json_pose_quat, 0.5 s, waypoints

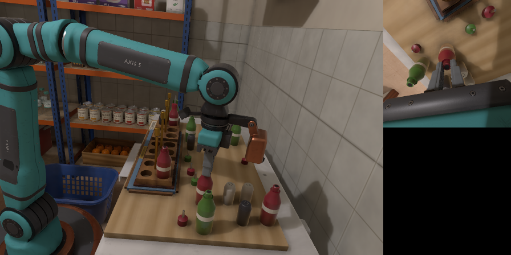R 658 -121 131, 0 0 -100, 26 97 0, 15. Camera 603 -657 472, 0 92 -39, 99 4 9
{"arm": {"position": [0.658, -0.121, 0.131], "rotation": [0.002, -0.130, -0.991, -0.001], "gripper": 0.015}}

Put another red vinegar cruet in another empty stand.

{"arm": {"position": [0.625, -0.042, 0.191], "rotation": [0.000, -0.130, -0.991, 0.000], "gripper": 0.009}}
